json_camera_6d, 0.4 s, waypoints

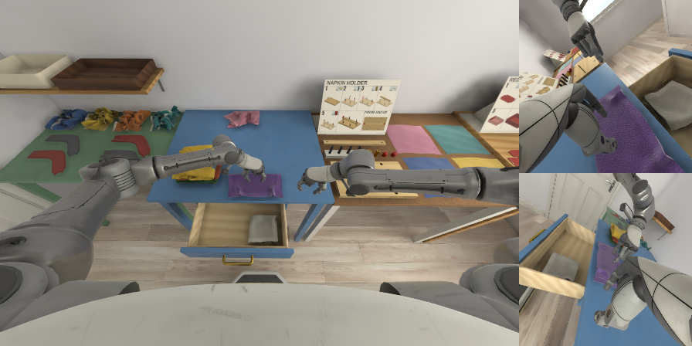R 203 72 722, -3 57 82, -95 -28 16, 27, tips 14 21 134, 17 80 135, 7 47 80, -11 43 71. L -20 32 806, 3 58 81, -100 1 3, 28, tips 14 -20 134, 17 -81 136, 7 -47 80, -11 -44 71. Base. Head 0 54. Camera 1500, 0 -58 -81
{"right": {"position": [0.203, 0.072, 0.722], "rotation": [-0.318, 0.769, -0.554, -0.947, -0.279, 0.156], "gripper": 0.027, "thumb": [0.014, 0.021, 0.134], "index": [0.017, 0.080, 0.135], "middle": [0.007, 0.047, 0.080], "ring": [-0.011, 0.043, 0.071]}, "left": {"position": [-0.020, 0.032, 0.806], "rotation": [-0.010, 0.812, -0.583, -0.999, 0.011, 0.032], "gripper": 0.028, "thumb": [0.014, -0.020, 0.134], "index": [0.017, -0.081, 0.136], "middle": [0.007, -0.047, 0.080], "ring": [-0.011, -0.044, 0.071]}, "base": [0.000, 0.000, 0.000], "head": [0.001, 0.943]}

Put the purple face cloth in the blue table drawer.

{"right": {"position": [0.203, 0.072, 0.722], "rotation": [-0.318, 0.769, -0.554, -0.948, -0.279, 0.156], "gripper": 0.026, "thumb": [0.014, 0.021, 0.134], "index": [0.017, 0.080, 0.135], "middle": [0.007, 0.047, 0.080], "ring": [-0.011, 0.043, 0.071]}, "left": {"position": [-0.021, 0.047, 0.824], "rotation": [-0.001, 0.811, -0.585, -0.999, 0.023, 0.033], "gripper": 0.028, "thumb": [0.014, -0.019, 0.134], "index": [0.017, -0.082, 0.136], "middle": [0.007, -0.047, 0.080], "ring": [-0.011, -0.044, 0.071]}, "base": [0.000, 0.000, 0.000], "head": [0.000, 0.943]}
